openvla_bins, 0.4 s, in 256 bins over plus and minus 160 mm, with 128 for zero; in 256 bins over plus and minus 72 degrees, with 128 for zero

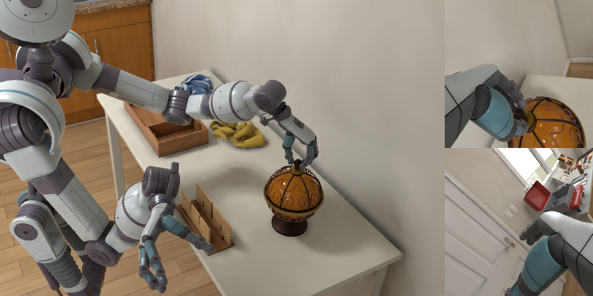R -85 260 1162, 68 62 -39, -70 41 -58, 119, tips 21 -14 152, 30 130 154, 6 130 155. L 257 44 1768, -3 81 58, -96 -18 20, 21, tips 21 -38 154, 34 -79 155, 9 -80 155. Base. Camera 1379, 2 -80 -59

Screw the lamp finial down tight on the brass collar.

128 128 128 128 128 128 255 128 128 128 128 128 128 128 128 128 128 130 132 127 161 152 7 130 115 124 127 135 127 128 134 126 128 128 128
